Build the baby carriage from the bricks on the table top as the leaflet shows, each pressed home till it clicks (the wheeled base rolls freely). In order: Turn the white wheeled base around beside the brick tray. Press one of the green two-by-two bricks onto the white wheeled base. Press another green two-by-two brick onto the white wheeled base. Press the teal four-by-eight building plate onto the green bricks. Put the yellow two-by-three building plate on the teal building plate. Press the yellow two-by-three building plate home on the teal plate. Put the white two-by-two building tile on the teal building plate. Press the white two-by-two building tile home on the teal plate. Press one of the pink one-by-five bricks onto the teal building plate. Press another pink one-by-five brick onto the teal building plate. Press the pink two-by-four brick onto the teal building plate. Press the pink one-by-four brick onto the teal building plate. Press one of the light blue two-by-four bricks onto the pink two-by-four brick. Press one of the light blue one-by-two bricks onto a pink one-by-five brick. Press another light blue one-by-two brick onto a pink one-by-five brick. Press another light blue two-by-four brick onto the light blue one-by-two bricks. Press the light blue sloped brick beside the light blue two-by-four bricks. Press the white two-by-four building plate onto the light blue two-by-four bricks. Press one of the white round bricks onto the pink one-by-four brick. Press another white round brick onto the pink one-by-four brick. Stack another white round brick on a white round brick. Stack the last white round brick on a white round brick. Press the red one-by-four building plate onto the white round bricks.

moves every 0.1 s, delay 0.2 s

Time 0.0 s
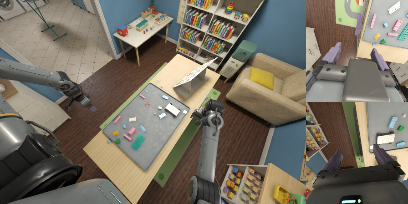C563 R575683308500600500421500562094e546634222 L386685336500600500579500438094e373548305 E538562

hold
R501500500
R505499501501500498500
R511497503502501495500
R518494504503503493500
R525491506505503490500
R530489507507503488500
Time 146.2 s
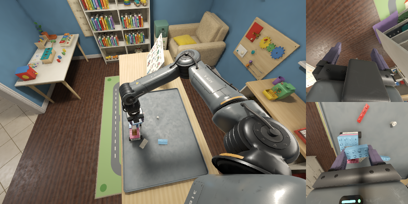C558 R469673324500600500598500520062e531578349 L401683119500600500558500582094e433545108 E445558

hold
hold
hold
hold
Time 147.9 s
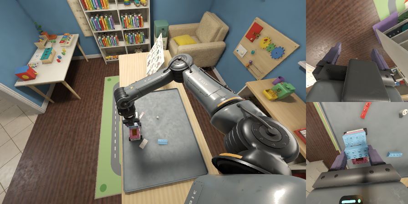C558 R466676323500600500599500513062e529579348 L401683119500600500558500582094e433545108 E445558

hold
hold
R501502500
R500499500
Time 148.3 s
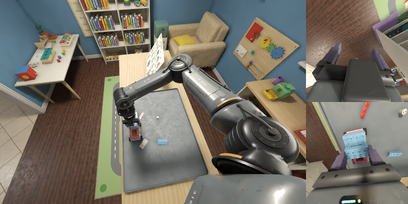C558 R466676323500600500599499513062e529580348 L401683119500600500558500582094e433545107 E445558

R500498500
R500497500
hold
hold
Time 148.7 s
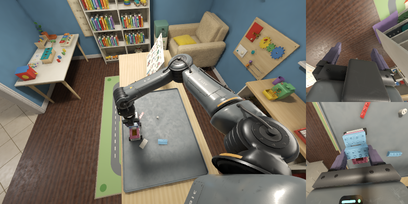C558 R466676323500600500599500513062e529579348 L401683119500600500558500582094e433545108 E445558

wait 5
R499500500500499501500
R499501500
R500502500
R500503500
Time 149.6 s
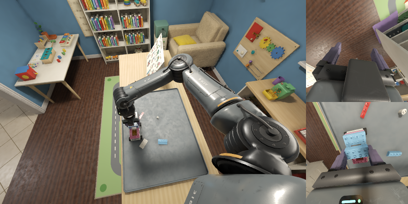C558 R466676323500600500599500514062e529579348 L401683119500600500558500582094e433545108 E445558

R500504499e497499499
R501505499500500499500
R501505499
hold
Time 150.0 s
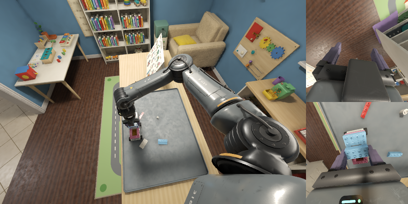C558 R466677323500600500599500514062e528579348 L401683119500600500558500582094e433545108 E445558

hold
R502507499
R502509499
hold
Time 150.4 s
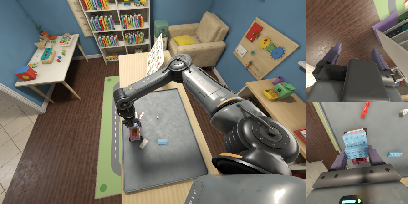C558 R466677323500600500599500514062e528579348 L401683119500600500558500582094e433545107 E445558

hold
hold
R501504499500500500510
R501502500500500501506
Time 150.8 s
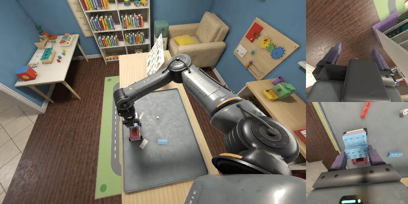C557 R466677323501600500599499514062e528580348 L401683119500600500558500582094e433545107 E445558

R500501500
hold
hold
hold
